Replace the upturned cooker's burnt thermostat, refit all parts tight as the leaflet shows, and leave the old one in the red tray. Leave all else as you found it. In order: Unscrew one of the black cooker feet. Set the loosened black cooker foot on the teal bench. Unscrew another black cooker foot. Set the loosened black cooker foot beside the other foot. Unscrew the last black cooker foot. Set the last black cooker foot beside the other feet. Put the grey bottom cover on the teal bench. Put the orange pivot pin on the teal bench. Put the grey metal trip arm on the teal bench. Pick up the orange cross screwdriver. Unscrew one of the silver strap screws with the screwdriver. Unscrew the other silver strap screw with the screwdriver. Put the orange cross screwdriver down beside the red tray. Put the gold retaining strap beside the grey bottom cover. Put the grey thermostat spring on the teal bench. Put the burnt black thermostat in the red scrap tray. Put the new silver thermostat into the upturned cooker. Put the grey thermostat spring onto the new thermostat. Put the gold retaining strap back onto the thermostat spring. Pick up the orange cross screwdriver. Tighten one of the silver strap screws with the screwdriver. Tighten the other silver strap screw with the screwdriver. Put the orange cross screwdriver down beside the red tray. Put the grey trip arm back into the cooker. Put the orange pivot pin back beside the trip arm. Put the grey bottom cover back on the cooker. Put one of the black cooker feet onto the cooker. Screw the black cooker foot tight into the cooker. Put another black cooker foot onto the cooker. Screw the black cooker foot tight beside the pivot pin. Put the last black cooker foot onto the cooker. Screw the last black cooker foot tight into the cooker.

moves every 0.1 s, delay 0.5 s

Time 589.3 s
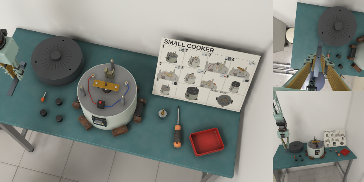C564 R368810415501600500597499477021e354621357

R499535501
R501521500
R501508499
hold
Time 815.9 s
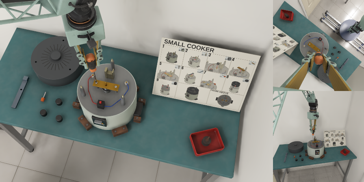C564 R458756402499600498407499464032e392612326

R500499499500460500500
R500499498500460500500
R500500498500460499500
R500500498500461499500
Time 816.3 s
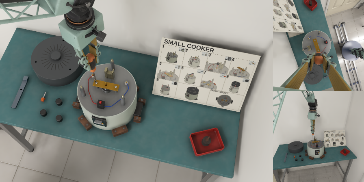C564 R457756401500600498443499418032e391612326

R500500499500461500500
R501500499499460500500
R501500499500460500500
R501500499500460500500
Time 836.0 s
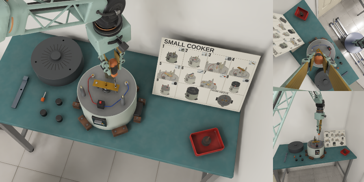C564 R479757397500600498412499452032e403618325

R500503499500538500500
R500503500500524500500
hold
R500503500
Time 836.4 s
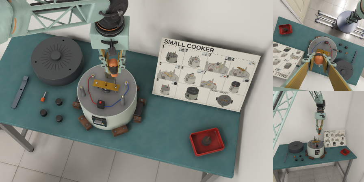C564 R479757397498600499401499511032e404619325

hold
hold
R500499500500501500500
R500495500500498500500
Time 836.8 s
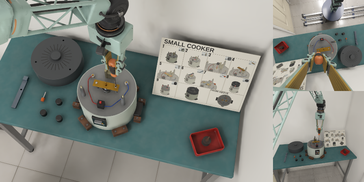C564 R479757397498600499414499552032e404619325

R499494500500483500500
R499497501500468500500
R499500501499461500500
R498500500499461500500
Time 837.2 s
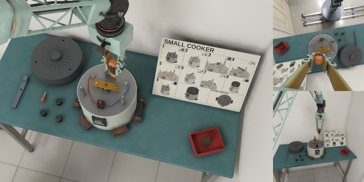C564 R479757397498600499414499552032e404619325

R498499500500461500500
R498499500500460500500
R499500500500460500500
R499500499500460500500
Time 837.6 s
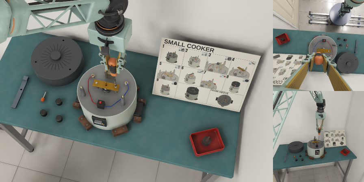C564 R479756397499600499403499523032e404618325

R499500499500460500500
R499500499500460500500
R499500499499460500500
R499500499499460500500
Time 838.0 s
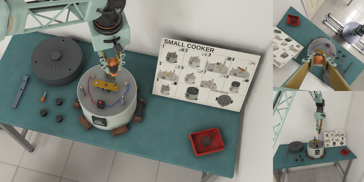C564 R478755397500600498407499464032e403618325

R499500499500461500500
R500500499500461500500
R500499498500460500500
R500499499500460500500
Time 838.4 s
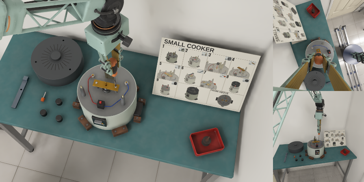C564 R478756397501600498443499418032e402617325

R500500499500460500500
R501500499500460500500
R501500498500460500500
R501499498500460500500
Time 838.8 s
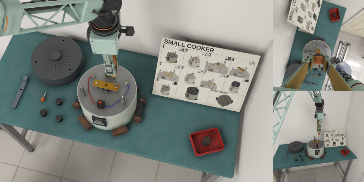C564 R478756396502600499499499400032e401616324

R501500499500460500500
R501500500499460500500
R502500500499460500500
R502499500500460500500
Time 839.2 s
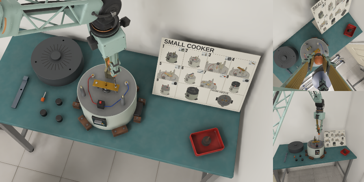C564 R478756396503600500556499417032e401616323

R501500499500460500500
R501500499500461500500
R501500500500460500500
R501499500500460500500
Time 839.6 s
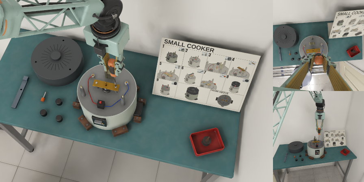C564 R478756395502600501593499464032e401616323

R501500501500460500500
R501500501500460500500
R502500501500460500500
R501500501500463500500
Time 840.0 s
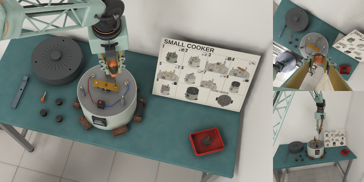C564 R479756395501600502597499522032e402616322

R501500501500477500500
R500500500500492500500
hold
hold
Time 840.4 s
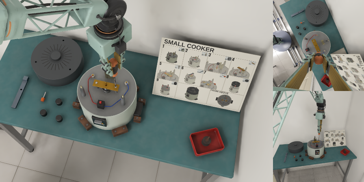C564 R479756396500600502567499574032e403616322

R500500501
R500501501
R500504501
R500507500500503500500
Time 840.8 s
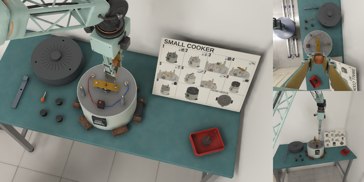C564 R480756396499600502544499590032e404617323

R500505500500516500500
R500503499500531500500
R500503499500539500500
R500503499500541500500
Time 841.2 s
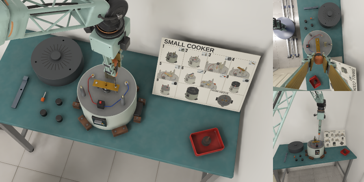C564 R480756396499600502544499590032e404617323

R499503499500541500500
R499502499500541500500
R499503499500541500500
R499503499500541500500
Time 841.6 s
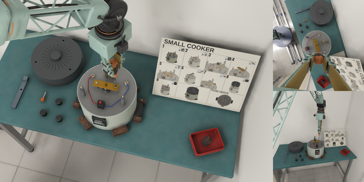C564 R479757396500600502569499572032e404617323

R498503500500540500500
R498503500500540500500
R499503500500541500500
R499502500500541500500
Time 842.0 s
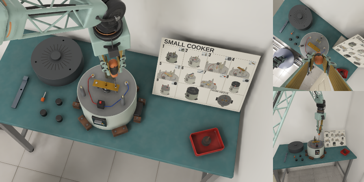C564 R479757395501600502598499520032e403617323

R499502501500541500500
R499502501500541500500
R500503501500541501500
R500503501500540500500
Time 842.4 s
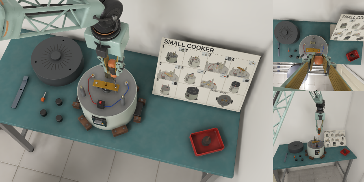C564 R478757395502600501592499461032e402616323

R499503501500540500500
R499503501500540500500
R499503501500540500500
R500503501500541500500
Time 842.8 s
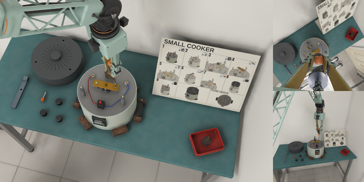C564 R478757396502600500553499415032e401616323

R500503501500541500500
R500503501500541500500
R501503501500541501500
R501503501500541500500
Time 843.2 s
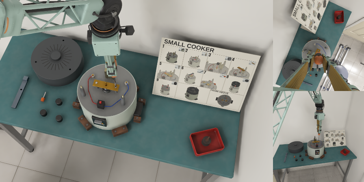C564 R478757396502600499497499400032e402617324

R500503501500540500500
R500503501500540500500
R501503501500541500500
R501503500500541500500
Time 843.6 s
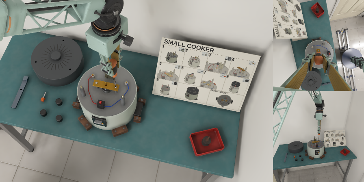C564 R478757397501600498440499420032e402618325

R501503500500541500500
R501503500500540500500
R501503499500540500500
R501503499500538500500
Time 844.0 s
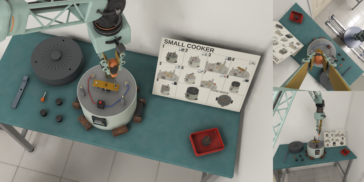C564 R479757397500600498406499467032e403619326

R500503500500525500500
R500503500
hold
hold
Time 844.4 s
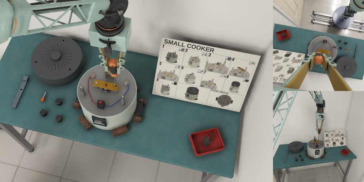C564 R479757397498600498403499526032e404619326

R500498500
R500495500500497500500
R499495500500484500500
R499497500500469500500
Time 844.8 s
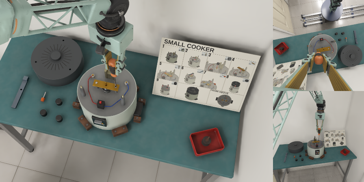C564 R479757397498600499415499553032e405619325

R499499501500461500500
R498499501500460500500
R498500500500460500500
R499500500500460500500
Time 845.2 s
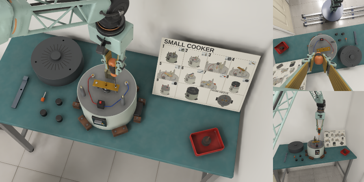C564 R479756397498600499413499549032e404619325

R499500499500460500500
R499500499500461500500
R499500499500460500500
R499499499500460500500
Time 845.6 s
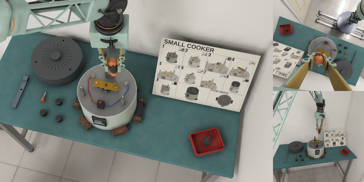C564 R479756397499600498400499494032e404618325

R499499499500460500500
R499500499500460500500
R499500499499460500500
R500500499499460500500
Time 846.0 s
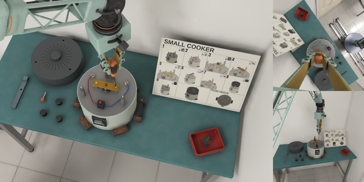C564 R478756397500600498421499439032e403618325

R500499499500460500500
R500500498500460500500
R500500498500461500500
R501500499500461500500
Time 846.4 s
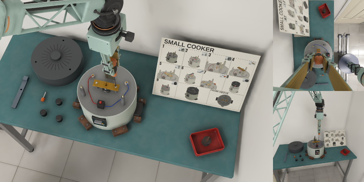C564 R478756396501600499470499405032e402617325

R501500499500460500500
R501500499500459500500
R501500499500460500500
R501500499500460500500
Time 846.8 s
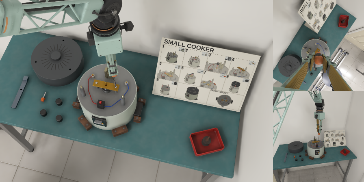C564 R478756396502600499529499404032e401616324

R501499499500460500500
R501499499500460500500
R502499500500460500500
R502500500500461500500
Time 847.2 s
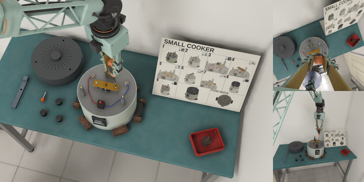C564 R478756396502600500578499437032e401616323

R501500500500460500500
R501500500500460500500
R501500501500460500500
R501500501500460500500
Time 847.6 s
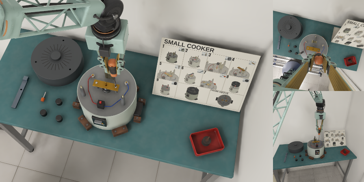C564 R479756395502600502600499492032e402616322

R501500501500460500500
R501500501500463500500
R501500501500477500500
R501500500500492500500
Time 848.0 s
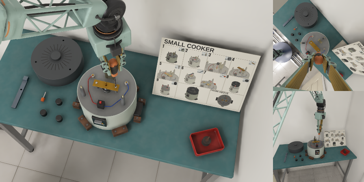C564 R479756395500600502587499550032e402616322

hold
hold
R500500501
R500501501
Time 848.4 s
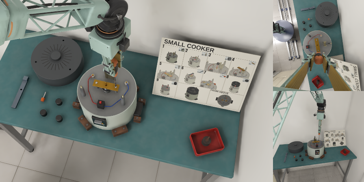C564 R480756396499600502547499588032e403617323

R500504501
R500506500500502500500
R500505499500516500500
R499503499500532500500
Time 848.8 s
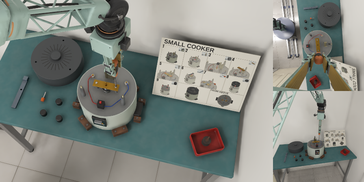C564 R480756396499600502545499589032e404617323

R499503499500540500500
R499503499500541500500
R499503499500540500500
R499503499501540500500
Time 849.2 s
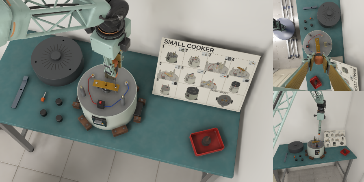C564 R480757396499600501548499588032e404618324

R499503500500541500500
R499503500500541500500
R499503500500541500500
R499503499501540500500
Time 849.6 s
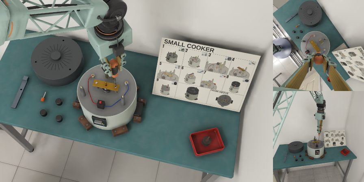C564 R479757396500600502588499547032e403617323

R499503500500541500500
R499503501500541500500
R499503501500541500500
R499503501500540500500
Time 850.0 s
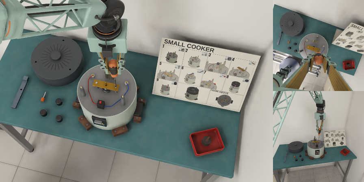C564 R479757395501600501599499489032e402616323

R499503501500540500500
R500503502500541500500
R500503501500541500500
R500503501500540500500
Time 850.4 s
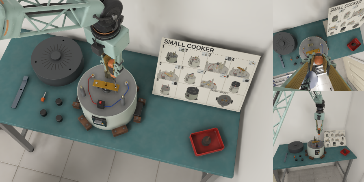C564 R478757395502600501576499435032e402616323

R499503501500540500500
R499503501500541499500
R500503501500541500500
R501503501500541500500
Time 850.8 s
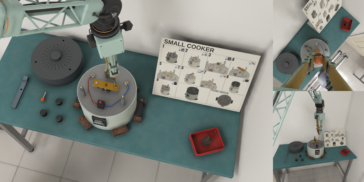C564 R478757396502600499525499403032e402617324

R501503501500541500500
R501503501500540500500
R500503501500540500500
R501503500500541500500
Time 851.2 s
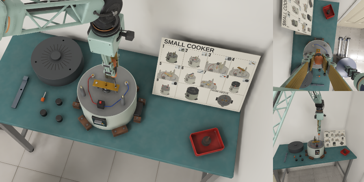C564 R478757397502600498466499406032e402617325

R501503501500541500500
R501503500500540500500
R501503500500541500500
R501503500500541500500
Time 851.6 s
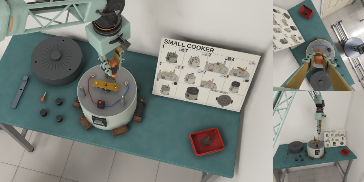C564 R478757397500600498419499441032e403618326

R501503500500541500500
R501503500500538500500
R500503499500524500500
hold
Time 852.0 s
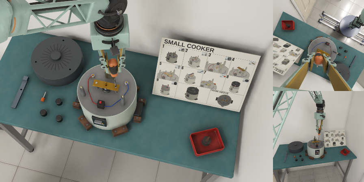C564 R479757397499600498400499497032e404619326

R500503500
hold
R500502500
R500499500
